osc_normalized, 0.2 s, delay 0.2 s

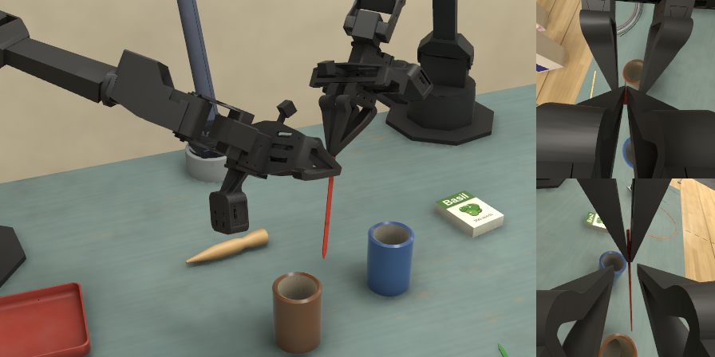R 428 -28 223, 9 83 -55, 93 13 34, 21. L 421 -11 247, 36 -55 -76, -93 -13 -34, 1. Camera 1154 -488 734, -76 39 -52, 47 88 -3

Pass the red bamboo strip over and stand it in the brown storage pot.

[0.000, 0.000, 0.000, 0.000, 0.000, 0.000, 1.00, -0.002, -0.002, 0.000, 0.000, 0.000, 0.000, 1.00]
